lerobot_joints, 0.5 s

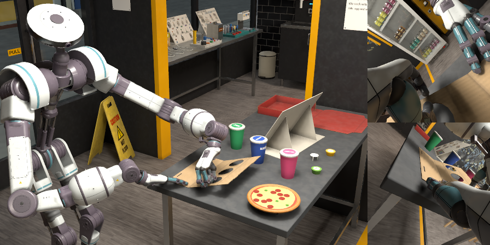R joints 44 28 -51 111 38 -53 -16, 580 85 784, 23 12 -97, 35 92 20, 35, tips 72 128 92, 37 177 119, 6 189 127. L joints 63 41 -43 87 85 -68 -74, 762 194 862, 28 -5 -96, 5 100 -3, 4, tips 25 -42 133, 26 -77 136, 9 -56 78. Torso joints 496. Base. Camera 1665 -1343 1878, -52 77 -37, 83 55 -2
{"right_j1.pos": 44.5, "right_j2.pos": 27.5, "right_j3.pos": -51.5, "right_j4.pos": 111.0, "right_j5.pos": 38.5, "right_j6.pos": -53.3, "right_j7.pos": -15.7, "right_grip.pos": 29, "right_thumb_x.pos": 72.4, "right_thumb_y.pos": 127.8, "right_thumb_z.pos": 91.6, "right_index_x.pos": 37.3, "right_index_y.pos": 177.3, "right_index_z.pos": 119.4, "right_middle_x.pos": 6.1, "right_middle_y.pos": 189.0, "right_middle_z.pos": 126.5, "left_j1.pos": 63.0, "left_j2.pos": 40.8, "left_j3.pos": -43.1, "left_j4.pos": 86.6, "left_j5.pos": 85.1, "left_j6.pos": -67.7, "left_j7.pos": -73.6, "left_grip.pos": 4, "left_thumb_x.pos": 24.9, "left_thumb_y.pos": -41.8, "left_thumb_z.pos": 133.2, "left_index_x.pos": 26.2, "left_index_y.pos": -77.4, "left_index_z.pos": 135.7, "left_middle_x.pos": 8.6, "left_middle_y.pos": -55.7, "left_middle_z.pos": 78.4, "t1.pos": 495.9, "forward.pos": 0.0, "left.pos": 0.0, "turn_left.pos": 0.0}

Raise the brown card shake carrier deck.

{"right_j1.pos": 45.8, "right_j2.pos": 26.6, "right_j3.pos": -52.6, "right_j4.pos": 109.8, "right_j5.pos": 37.0, "right_j6.pos": -57.6, "right_j7.pos": -14.8, "right_grip.pos": 17, "right_thumb_x.pos": 73.3, "right_thumb_y.pos": 127.8, "right_thumb_z.pos": 91.6, "right_index_x.pos": 37.8, "right_index_y.pos": 163.5, "right_index_z.pos": 133.1, "right_middle_x.pos": 6.1, "right_middle_y.pos": 181.9, "right_middle_z.pos": 133.4, "left_j1.pos": 65.6, "left_j2.pos": 42.3, "left_j3.pos": -43.4, "left_j4.pos": 89.1, "left_j5.pos": 86.7, "left_j6.pos": -70.5, "left_j7.pos": -69.7, "left_grip.pos": 16, "left_thumb_x.pos": 24.4, "left_thumb_y.pos": -29.9, "left_thumb_z.pos": 133.1, "left_index_x.pos": 24.8, "left_index_y.pos": -88.1, "left_index_z.pos": 135.0, "left_middle_x.pos": 8.6, "left_middle_y.pos": -56.1, "left_middle_z.pos": 86.9, "t1.pos": 495.1, "forward.pos": 0.1, "left.pos": 0.2, "turn_left.pos": 0.0}
